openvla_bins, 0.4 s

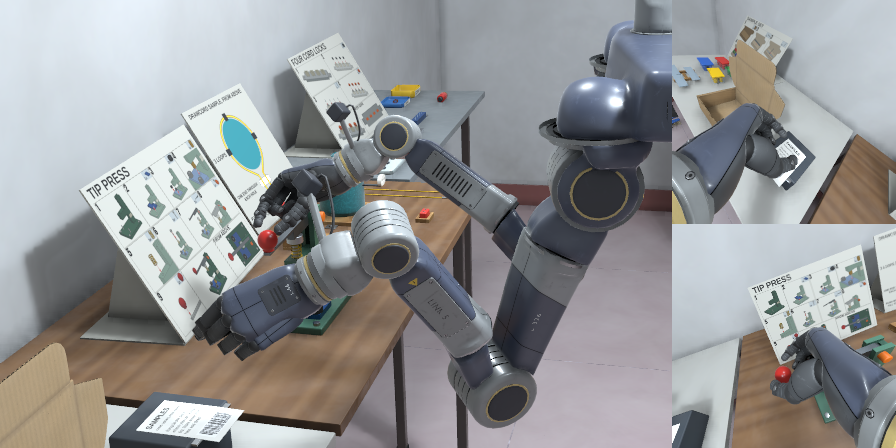R -101 -1 1539, -55 79 -27, -66 -21 72, 22, tips 16 21 124, 15 73 126, 6 43 74, -10 40 65, -21 39 59. L -140 122 1193, -51 42 75, 72 -27 64, 19, tips 15 -23 125, 15 -71 125, 6 -44 74, -10 -40 66, -22 -39 60. Base. Camera 714, -6 -94 -33

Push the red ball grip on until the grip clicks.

128 125 127 128 128 128 47 127 131 129 128 124 128 128 128 128 128 128 128 128 128 128 128 128 128 128 128 128 50 128 128 128 128 128 128 128 128 128 128 128 128 128 128 128 128 128 128
